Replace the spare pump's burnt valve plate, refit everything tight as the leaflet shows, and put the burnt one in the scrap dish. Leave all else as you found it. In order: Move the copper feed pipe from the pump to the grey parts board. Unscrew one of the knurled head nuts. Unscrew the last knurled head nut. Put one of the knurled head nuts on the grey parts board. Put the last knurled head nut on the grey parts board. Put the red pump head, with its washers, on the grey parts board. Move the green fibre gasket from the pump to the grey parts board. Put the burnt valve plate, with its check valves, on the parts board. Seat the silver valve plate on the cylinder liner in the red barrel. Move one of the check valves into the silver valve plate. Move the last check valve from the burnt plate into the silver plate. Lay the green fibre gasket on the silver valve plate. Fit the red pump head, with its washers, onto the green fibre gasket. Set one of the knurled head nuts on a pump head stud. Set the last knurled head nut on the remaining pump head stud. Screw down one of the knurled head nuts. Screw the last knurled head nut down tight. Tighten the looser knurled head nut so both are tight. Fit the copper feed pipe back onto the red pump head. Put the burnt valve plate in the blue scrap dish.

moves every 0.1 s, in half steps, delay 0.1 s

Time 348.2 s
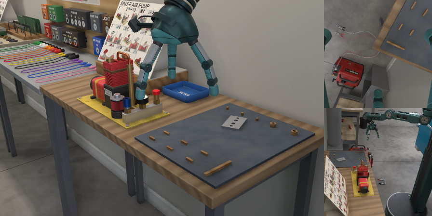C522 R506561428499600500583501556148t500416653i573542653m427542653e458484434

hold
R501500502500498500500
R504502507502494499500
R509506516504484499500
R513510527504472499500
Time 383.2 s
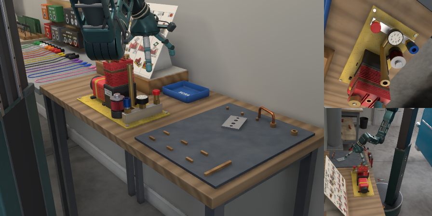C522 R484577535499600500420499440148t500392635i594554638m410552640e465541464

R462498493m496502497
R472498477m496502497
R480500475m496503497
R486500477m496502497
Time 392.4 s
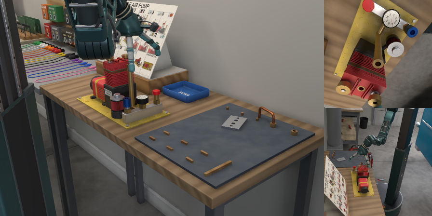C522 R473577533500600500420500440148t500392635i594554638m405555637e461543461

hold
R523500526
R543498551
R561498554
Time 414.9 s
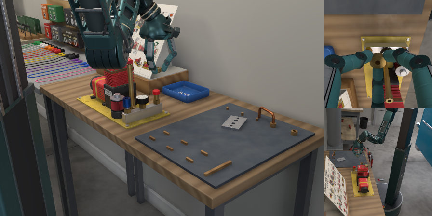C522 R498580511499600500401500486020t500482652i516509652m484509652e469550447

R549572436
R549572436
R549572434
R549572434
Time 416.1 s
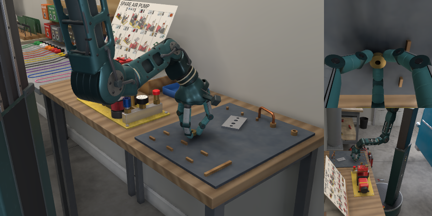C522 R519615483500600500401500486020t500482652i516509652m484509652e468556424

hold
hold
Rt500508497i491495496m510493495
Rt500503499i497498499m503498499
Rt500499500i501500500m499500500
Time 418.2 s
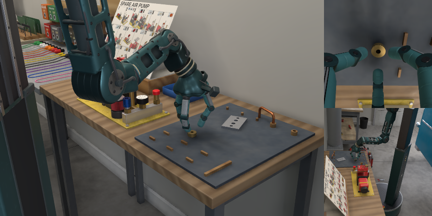C522 R517606486500600500401500486038t500473653i524514653m476514653e468556426

R459436557
R456438560
R457438562
R456438560
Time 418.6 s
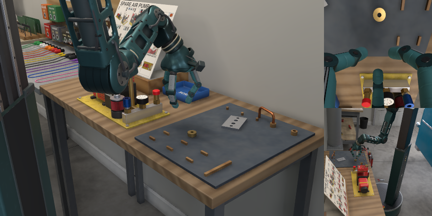C522 R508592498500600500401500486038t500473653i524514653m476514653e470553438

R456438560
R456438560
R456438560
R452442559
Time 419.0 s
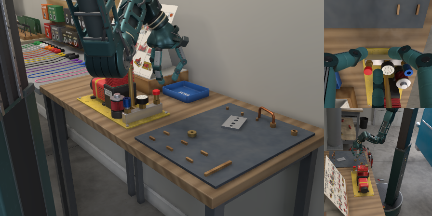C522 R498578512500600500401500486038t500473653i524514653m476514653e469548452

R447448559
R438458557
R429470556
R420484552
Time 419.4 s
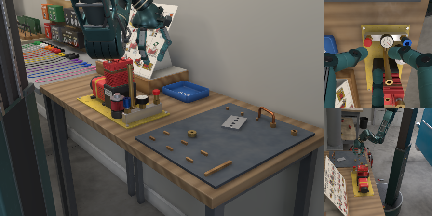C522 R486568525500600500401500486038t500473653i524514653m476514653e464540465

R416494547
R414498546
R414498546
R416500545
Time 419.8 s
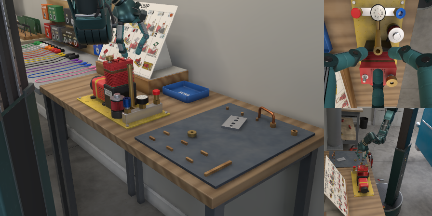C522 R470566534500600500401500486038t500473653i524514653m476514653e457535472

R421500542
R451500526
R483500507
hold
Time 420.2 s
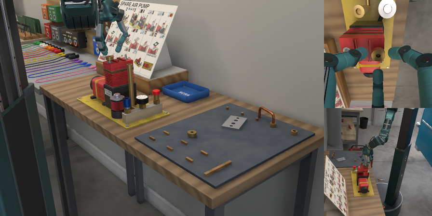C522 R454566543500600500401500486038t500473653i524514653m476514653e449527478

hold
R502498499
hold
R498506501
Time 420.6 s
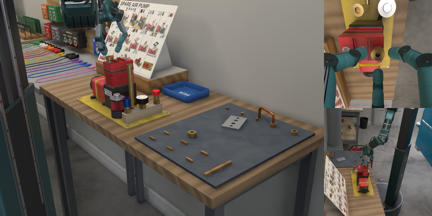C522 R454566543500600500401500486038t500473653i524514653m476514653e449527478

R500518500
R502526499
R502526499
R500520500
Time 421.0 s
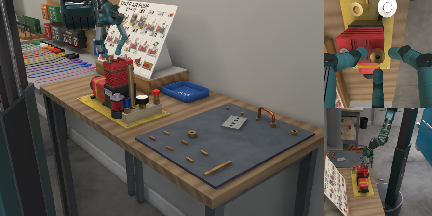C522 R454570543500600500401500486038t500473653i524514653m476514653e450528477

R500510500
R500502500
hold
hold
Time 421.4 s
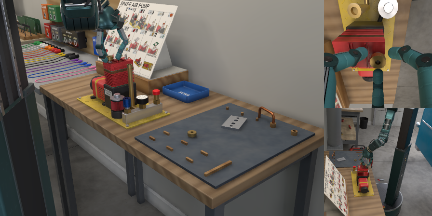C522 R454572543500600500401500486038t500473653i524514653m476514653e450528477

hold
Rt500503500i497498500m503498500
Rt500506500i495497500m505497500
Rm505497500
Rt500506500i495497500m505497500
Rt500506500i495497500m505497500
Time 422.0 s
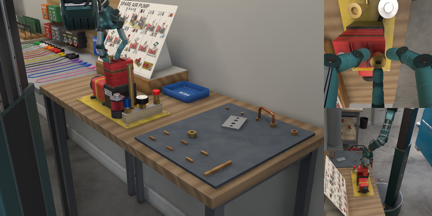C522 R454572543500600500401500486028t500478653i519511653m481511653e450528477

Rt500506500i495497500m505497500
Rt500501499i495497499m501499499
Rt500504498i494497497m507496497
Rt500509496i490494494m512493494
Rt500509496m512493494
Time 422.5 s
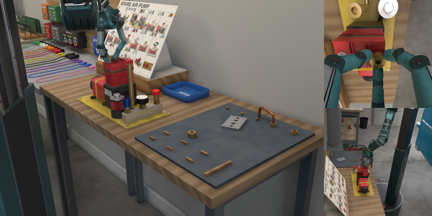C522 R454572543500600500401500486020t500482653i516509653m483510653e450528477

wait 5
R501498497
hold
hold
R499492498t500509496i488493494m513492493
R499486498t500508496i490494495m511494494
R502478499t500509496i489494494m512493493
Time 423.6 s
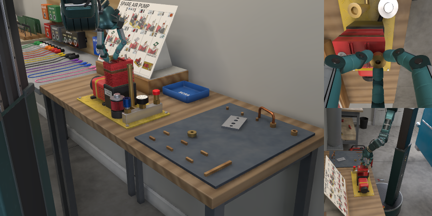C522 R454572543500600500401500486020t500482652i516509652m483510653e450528477

R501468497t500510495i488493493m514492492
R499472498t500511495i486492493m515491492
Rt500508496i491494495m510494495
Rt500508497
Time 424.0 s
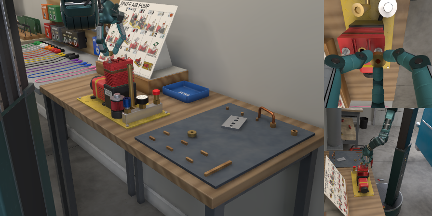C522 R454567543500600500401500486020t500482652i516509652m484509652e450527478

R501502502
hold
hold
R527490492
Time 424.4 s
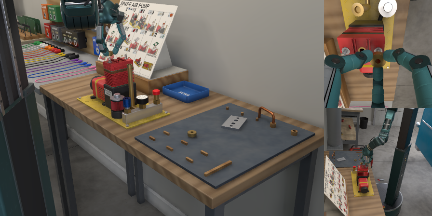C522 R454568543500600500401500486020t500482653i516509652m484509652e450528478

R558484484
R583490478
R597500476
R603502474
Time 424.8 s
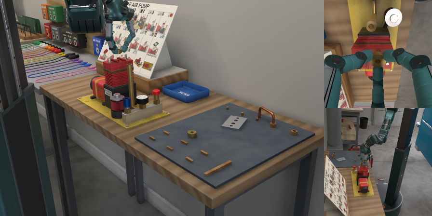C522 R468566539500600500401500486020t500482653i516509652m484509652e458532475

R602504472
R602508472
R600514473
R595530474
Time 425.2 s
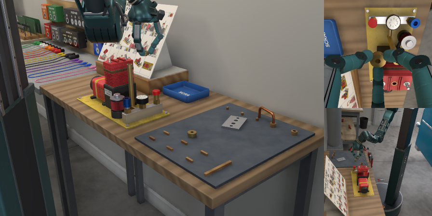C522 R490567533499600500401499486020t500482653i516509652m484509652e469536470

R588548479
R578566480
R570578482t500510495i489493494m511492494
R564584482t500511495i488492494m513491494
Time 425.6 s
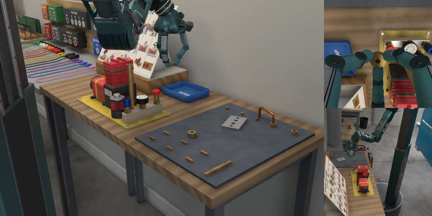C522 R509579528499600500401499486020t500482653i516509652m484509652e476540464

R562586483t500512494i487491493m513491493
R564586482i487491493m513491493
R564584484i487491493m513491493
R562584485t500511495i487491493m513491493
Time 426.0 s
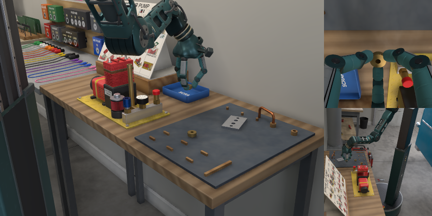C522 R521596525499600499401499486020t500483652i516509652m484509653e480541461

R557580486i487491493m513491493
R537556491i487491493m513491493
R516530497i487491493m513491493
R503516501i487491493m513491493
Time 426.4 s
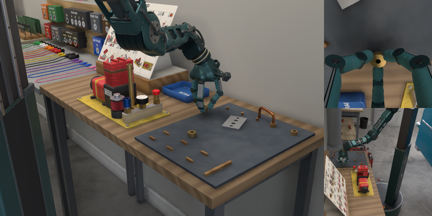C522 R533613521499600500401499486020t500483652i516509652m484509653e487538462

R498514501t500508497i491494496m509493495
Ri491494496m509493495
Ri491494495m509493495
Ri491493495m509493495
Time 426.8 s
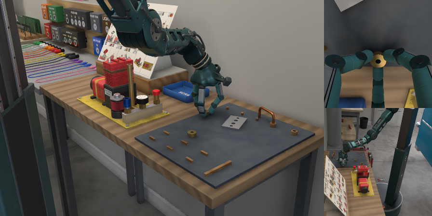C522 R533615521500600500401500486020t500482652i516509652m484509653e487537463

Ri491493495m509493495
Rt500506498i493495497m507495497
Rt500502499i498498499m502498499
Rt500499500i501500500m499500500
Rt500499500i501501500m499501500
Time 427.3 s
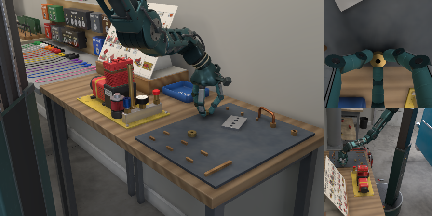C522 R533615521500600500401500486021t500482653i516509653m483510653e487537463

Rt500498500i502501500m499501500
Rt500498500i502501500m498501500
Rt500494500i505503500m495503500
Rt500493500i505503500m495503500
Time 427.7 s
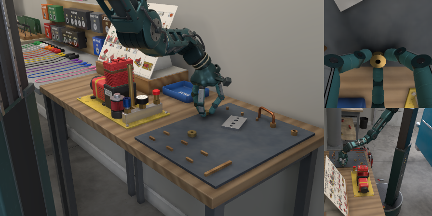C522 R533615521500600500401500486026t500479653i518511653m481511653e487537463

hold
hold
Ri501501500
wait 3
R500476500t500496500i504502500m496502500
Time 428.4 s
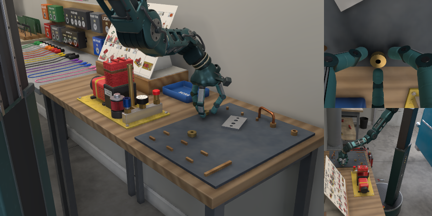C522 R533615521500600500401500486038t500473653i523514653m477514653e487537463

R496452501t500490500i509505500m491505500
R481436506t500485500i513508500m487508500
R463428509t500483500i515509500m485509500
R448422516t500483499i516509499m484509499
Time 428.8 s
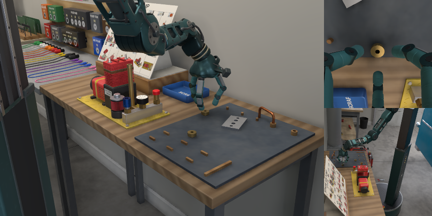C522 R530604523500600501401500486061t500460653i533519653m467519653e484540460

R437420520t500484499i515509499m485509499
R433418521t500489500i511506500
R433420521
R431420522
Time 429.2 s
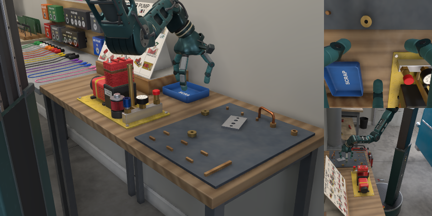C522 R517586527500600501401500486098t500442652i549529652m451528652e478540463

R429422522
R424434526
R415448529
R405466530
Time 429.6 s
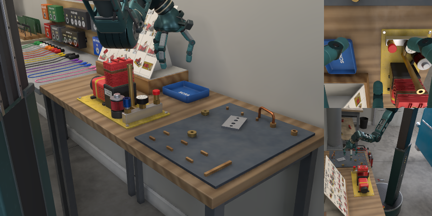C522 R501571532500600501401500486100t500441653i551529653m450529652e471536469

R401484531
R399494532
R399498532
R399500532
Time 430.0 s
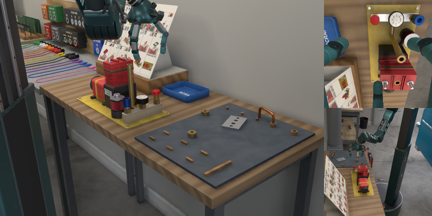C522 R479567539500600500401500486100t500441653i551529653m450529652e460532475

R407500529
R443500518
R481500506
hold
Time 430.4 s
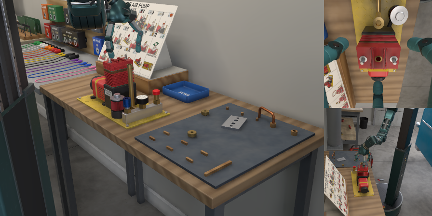C522 R463568545501600500401501486100t500441653i551529653m450529652e454527479

hold
hold
hold
hold
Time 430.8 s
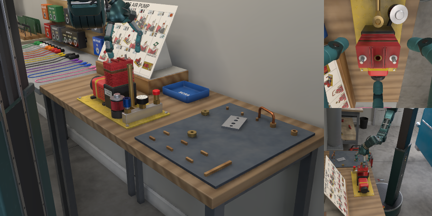C522 R463568544500600500401500486100t500441653i551529653m450529652e454527479

hold
R500500500
hold
hold
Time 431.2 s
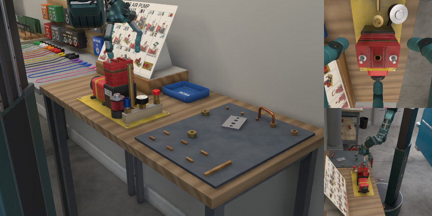C522 R463568544500600500401500486100t500441653i551529653m450529652e454527479

R500500500t500512500i491495500
Rt500522500i481489500
hold
hold
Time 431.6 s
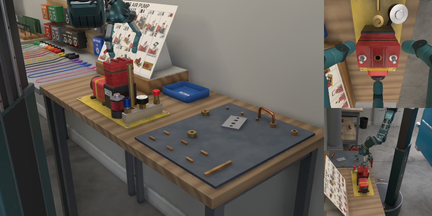C522 R463568545500600500401500486077t500460653i536521653m450529652e454527479

hold
hold
R500500500
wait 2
R500520500
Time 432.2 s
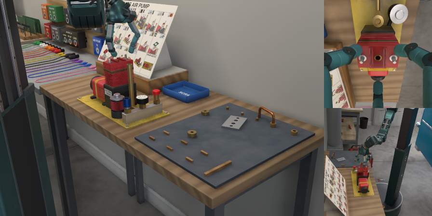C522 R463568545500600500401500486071t500463653i532518653m450529652e454527479

R500538500
R499536498
R500526500
R500520500
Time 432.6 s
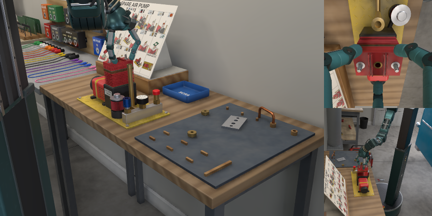C522 R463575545500600500401500486071t500463653i532518653m450529652e454529478

R500516500
R500514500
R500514500
R499510503
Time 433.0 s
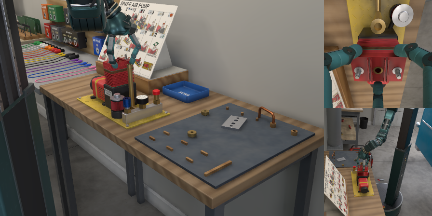C522 R463578545500600500401500486071t500463653i532518653m450529652e454529477

R497504503
hold
hold
Rt500500499i500500499m509495500
Rm514492500
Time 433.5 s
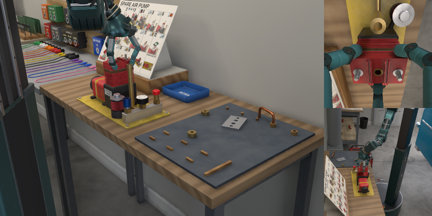C522 R463579545500600500401500486071t500463653i532518653m450529652e454529477

Rt500501499m513492500
Rm509495500
Rt500502500m513493499
Ri499499501
Rt500503501i498499501
hold
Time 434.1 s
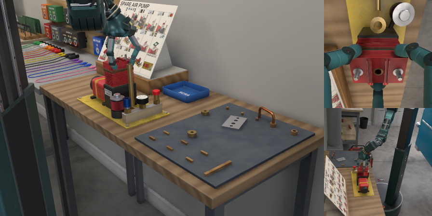C522 R463579545500600500401500486065t500463653i533519653m459524653e454529477

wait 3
R500498500
R500494500
R500490500
R500486500
R500478500
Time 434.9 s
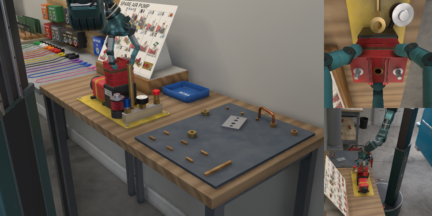C522 R463578545500600500401500486065t500463653i533519653m459524653e454529478

R500470500
R500466500
R500470500
R500482500
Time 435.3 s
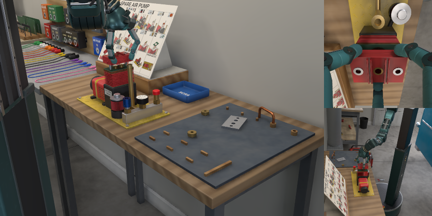C522 R463572545500600500401500486065t500463653i532519653m459524653e454527479

hold
hold
hold
R499480498
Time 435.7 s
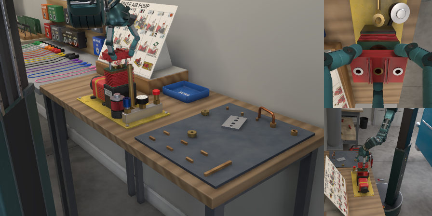C522 R463570545500600500401500486065t500463653i533519653m459524653e454527479

R505464494
R527468473
R552484446
R568496430
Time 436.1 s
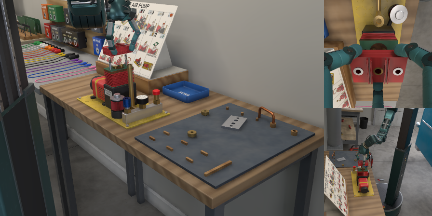C522 R467565541500600500401500486065t500463653i532519653m459524653e457531475

R573502427
R571508425
R570514428
R568522430
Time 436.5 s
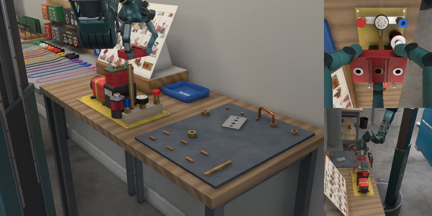C522 R482566525500600501401500486065t500463653i532519653m459524653e464542463

R566532431
R566542431
R565548433
R564550436
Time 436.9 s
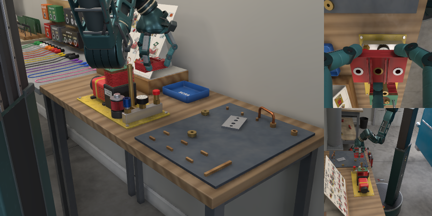C522 R497574510500600500401500486065t500463653i532519653m459524653e469549449

R562550437
R562552437
R562552437
R561550435
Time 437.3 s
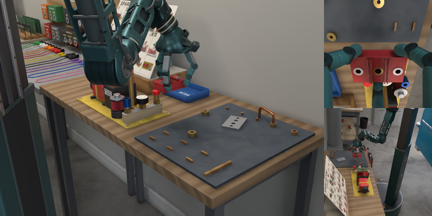C522 R510586496499600500401499486065t500463653i532519653m459524653e471554435

R563548434
R564550436
R562550437
R562550437
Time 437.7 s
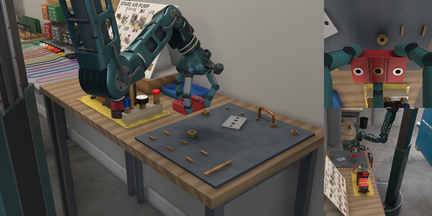C522 R524598481499600500401499486065t500463653i532519653m459524653e470556426

R562550437
R555548443
R546544452
R526532471
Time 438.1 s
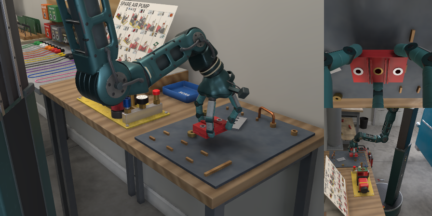C522 R536609468499600500401499486065t500463653i533519653m459524653e471556422

R509518489
R501512497
R500512500
R501508502499500498500
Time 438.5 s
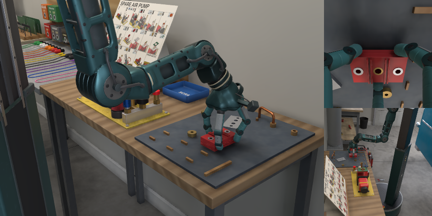C522 R539613466500600500401500486065t500463654i533519653m459524653e470556421

hold
R500498500
hold
Rt500488500i508505500m489506500
Rt500483499i512507500m484509499
